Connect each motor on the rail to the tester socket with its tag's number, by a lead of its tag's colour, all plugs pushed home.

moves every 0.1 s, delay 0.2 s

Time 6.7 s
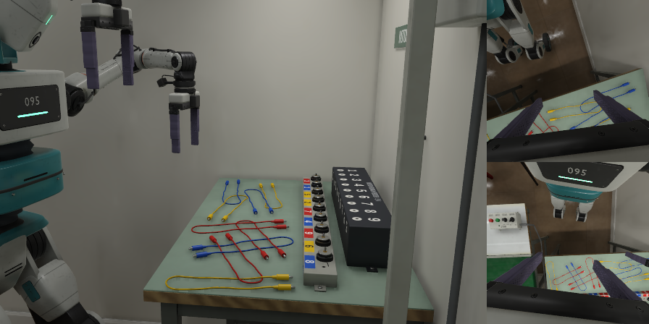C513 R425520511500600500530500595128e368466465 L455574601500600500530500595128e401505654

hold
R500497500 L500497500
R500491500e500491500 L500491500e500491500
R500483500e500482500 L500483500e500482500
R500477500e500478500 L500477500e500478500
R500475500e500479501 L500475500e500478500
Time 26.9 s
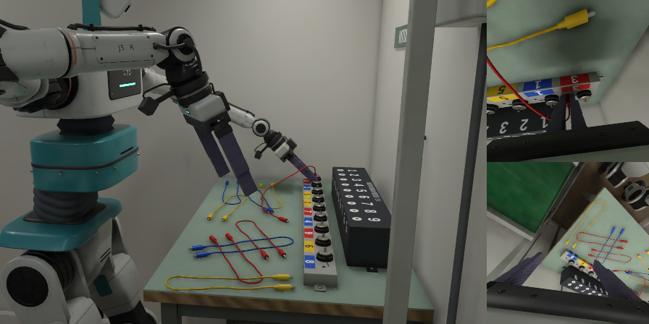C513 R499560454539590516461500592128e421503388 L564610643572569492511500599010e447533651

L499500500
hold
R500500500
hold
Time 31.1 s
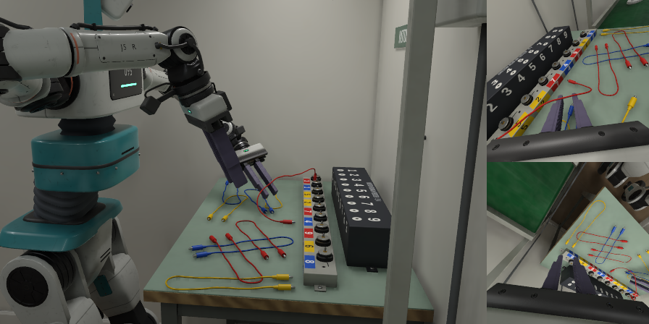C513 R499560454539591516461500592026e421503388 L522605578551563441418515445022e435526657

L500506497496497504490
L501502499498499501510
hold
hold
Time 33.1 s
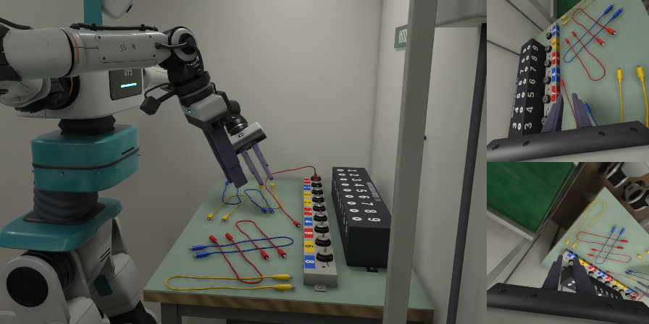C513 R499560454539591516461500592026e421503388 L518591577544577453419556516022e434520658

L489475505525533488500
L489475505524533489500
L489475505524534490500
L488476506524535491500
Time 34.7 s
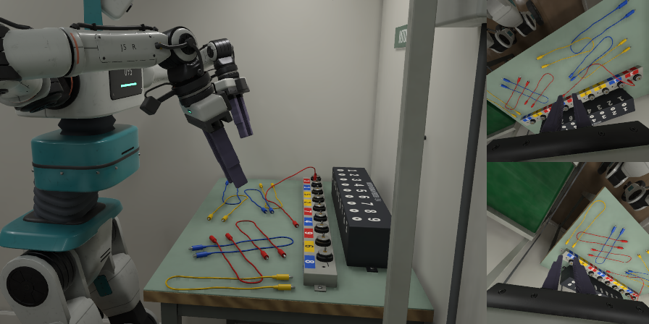C513 R499560454539591516461500592026e421503388 L503561584531594485545500589022e442516655

L501501500501502500500
L501502499502506499500
L502503498504509498500
L503505498506513497500
L505506497507517496500
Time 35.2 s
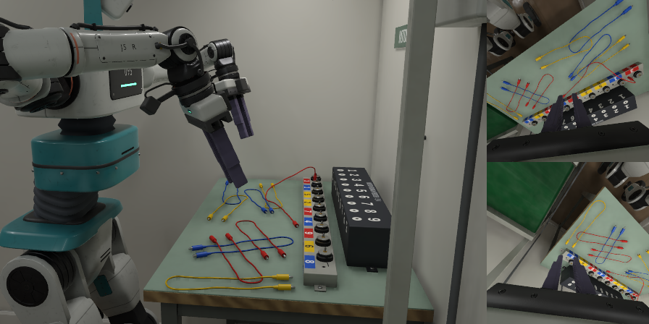C513 R499560454539591516461500592026e421503388 L504561584531594485552496585022e443516655

L506506496509520495500
L506507495511523494500
L506508494512526493500
L507509493513529493500
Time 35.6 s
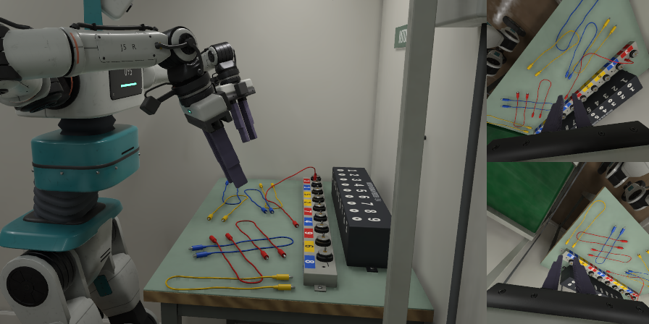C513 R499560454539591516461500592026e421503388 L506564582534593488574481564022e447518653

L507509492514531493500
L507509490515533493500
L508508489517535492500
L508508488517536491500
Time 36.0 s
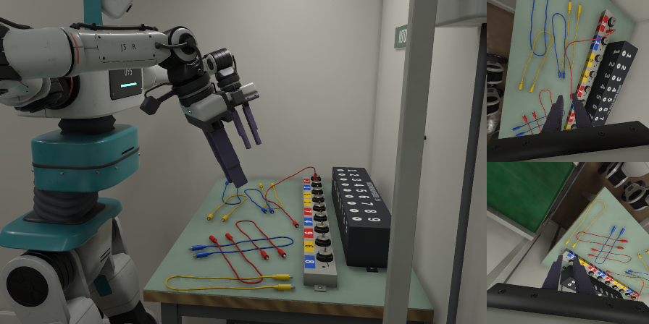C513 R499560454539591516461500592026e421503388 L509568579538592491590465525022e450519652

L507508487518536492500
L506507487518536492500e511508492
L506506485518536492500e511509491
R500500500 L505505485518535492500e510510491
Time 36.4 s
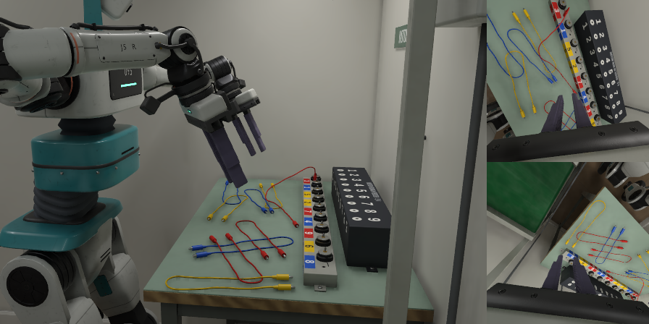C513 R499560454539591516461500592026e421504388 L513572573546589493579456457022e456523648

L505505485518534491500
L504505485518532491500
L503504485517530492500e509507491
L503503486516527493500e508509492
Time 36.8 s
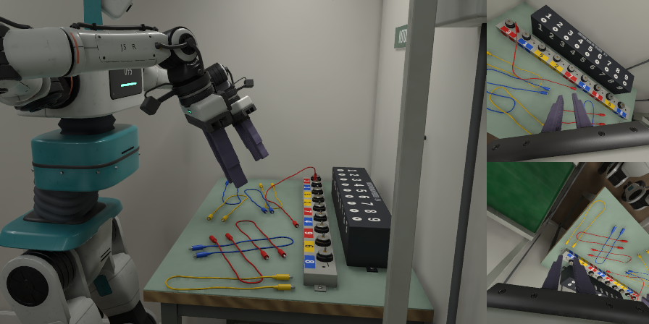C513 R499560454539591516461500592026e421503388 L515574566553585492539467414022e461526644

L502502487514525493500e506507492
L502501488513522494500e506504494
L501502489511519495500e504505496
L501501491509515495500e503505496
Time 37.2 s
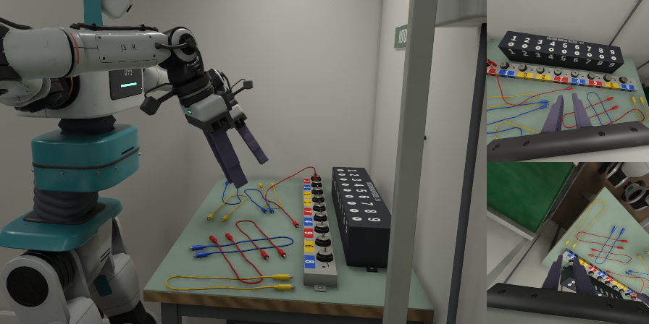C513 R499560454539591516461500592026e421503388 L516575561557581489504484401022e463529642

L500501493507512496500e502505496
L500500495505509497500
L500500497503505498500
hold
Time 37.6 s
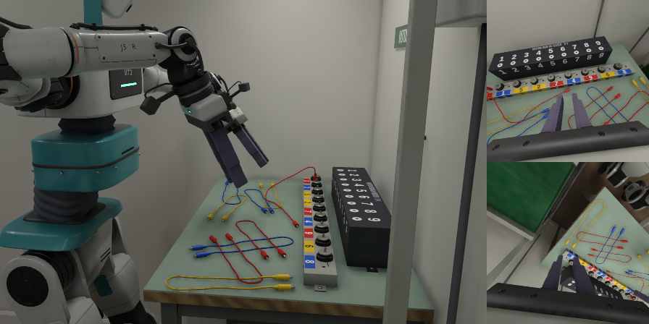C513 R499560454539590516461500592026e421503388 L516575557560579487481499402022e465531639

hold
L502504500500500500504
L505511499
L510521499
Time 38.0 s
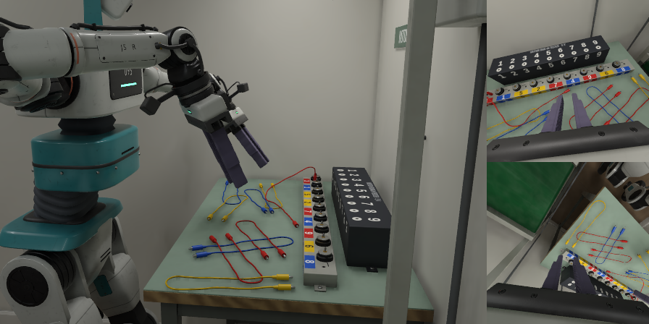C513 R499560454539591516461500592026e421503388 L516576556561579487479500402022e465531639

L514529498
L516536498
L516540498
L514540498500500500500
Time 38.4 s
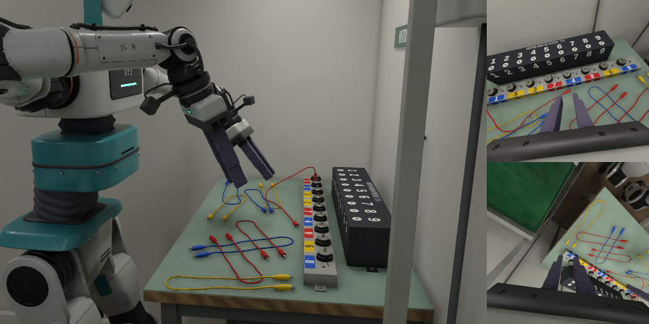C513 R499560454539591516461500592026e421503388 L522588556560579487479500402026e465537638

L512537498
L508531499
L504524500
L502516501
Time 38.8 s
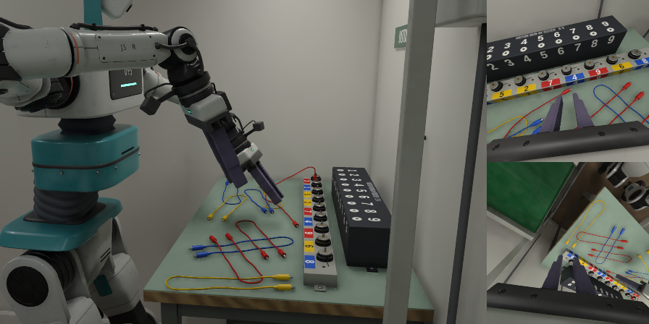C513 R499560454539591516461500592026e421503388 L528605555560579487479500402026e465543635

L501510500
hold
hold
hold
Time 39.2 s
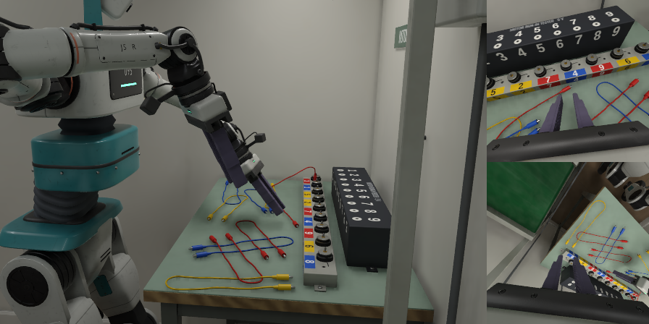C513 R499560454539591516461500592026e421503388 L528610555560579487479500402026e464545634

L500500500
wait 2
L500497500501503502500
L501495501501508503500
L503494506502515504500
L505494511503521505500
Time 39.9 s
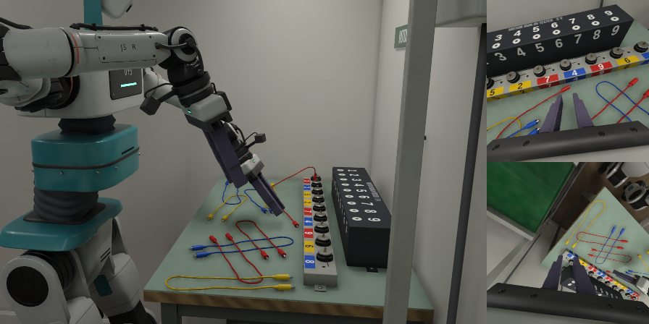C513 R499560454539591516461500592026e421503388 L528609555558580486476501403026e464543635

L507498512503522505500
L507502510502520505500
L506505507501517503500
L504506504500514502500
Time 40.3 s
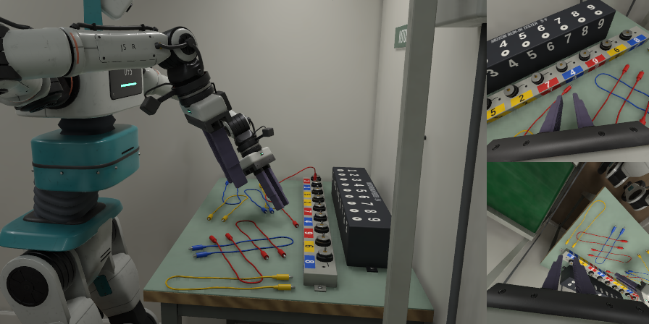C513 R499560454539590516461500592026e421503388 L530608559548584475451502413026e462536640

L502505502500509501500
L501503500500505500500
hold
hold
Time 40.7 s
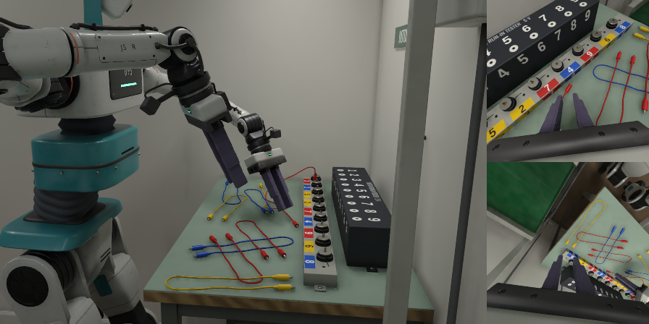C513 R499560454539591516461500592026e421503388 L532610561539586466434500425026e462533642

hold
hold
L503501497500500501511
L507503493501500501500
L511509490501501501500
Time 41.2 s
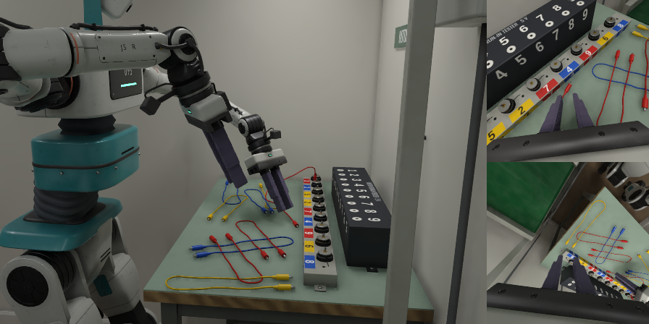C513 R499560454539590516461500592026e421503388 L533610560538586466433500426026e462534641

L512515488501501501500
L510516490502500501500
L506514493502500501500
L503510497
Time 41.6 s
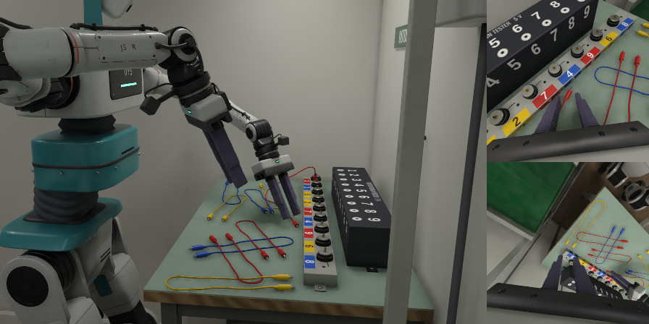C513 R499560454539591516461500592026e421503388 L537616556536587467432500426037e468537635

L503508499
hold
L502505499500500501500
L502504499
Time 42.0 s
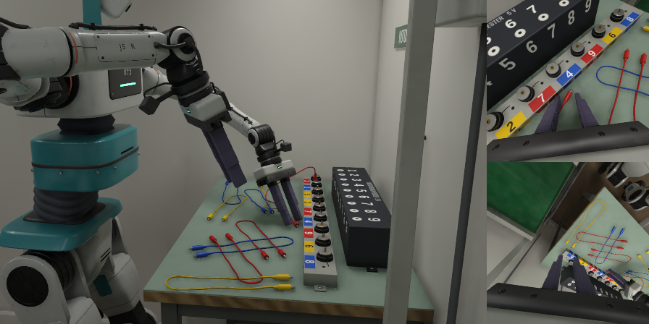C513 R499560454539590516461500592026e421503388 L538618555536588468433501426036e469538633

hold
L502502499499500500463
hold
hold
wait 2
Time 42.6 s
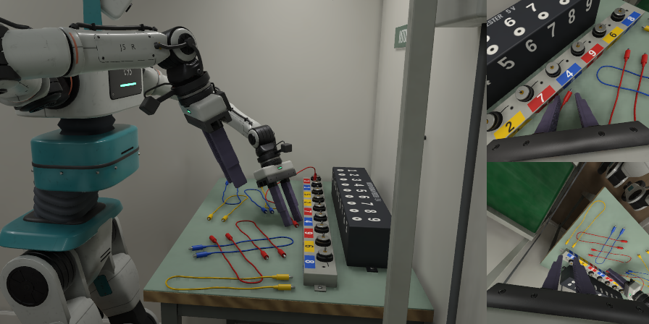C513 R499560454539590516461500592026e421503388 L538618555535588468433500426037e469538633

hold
L502501501
L502496501499497500500
L503490502497492501500
